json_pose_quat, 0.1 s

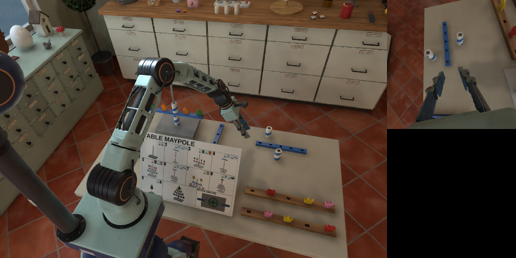R 596 -313 113, 6 -50 -86, -99 -13 1, 43. Base. Camera -293 -397 1065, 64 25 -72, 29 -95 -8
{"arm": {"position": [0.596, -0.313, 0.113], "rotation": [0.174, 0.727, -0.635, 0.194], "gripper": 0.043}, "base": [0.000, 0.000, 0.000]}

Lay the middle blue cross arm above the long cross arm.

{"arm": {"position": [0.603, -0.366, 0.099], "rotation": [0.178, 0.712, -0.651, 0.194]}}
